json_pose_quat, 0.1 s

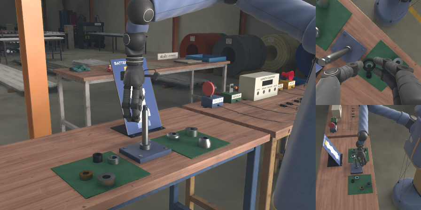R 717 -31 189, 0 0 -100, -43 90 0, 25, tips 0 -25 176, 15 23 178, -15 23 178. Base. Camera -11 777 508, 59 -76 -25, -79 -61 1
{"arm": {"position": [0.717, -0.031, 0.189], "rotation": [0.000, 0.220, -0.975, -0.001], "gripper": 0.025, "thumb": [0.000, -0.025, 0.176], "index": [0.015, 0.023, 0.178], "middle": [-0.015, 0.023, 0.178]}, "base": [0.000, 0.000, 0.000]}

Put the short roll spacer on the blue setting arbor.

{"arm": {"position": [0.736, -0.063, 0.226], "rotation": [0.001, 0.198, -0.980, 0.000], "gripper": 0.011, "thumb": [0.000, -0.014, 0.172], "index": [0.015, 0.015, 0.175], "middle": [-0.015, 0.015, 0.176]}}
